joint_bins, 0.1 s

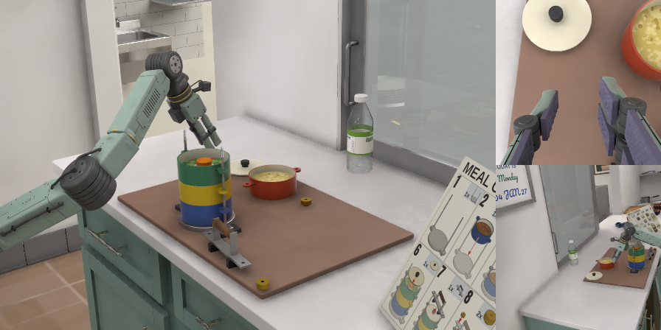R joints 20 115 -64 70 -84 96 23, 804 237 1181, 38 26 -89, 57 -82 0, 38. Torso joints 619. Base. Camera 782 -1631 1819, 6 93 -36, 100 -8 -3

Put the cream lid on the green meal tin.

119 128 121 119 123 125 131 80 128 128 128 128
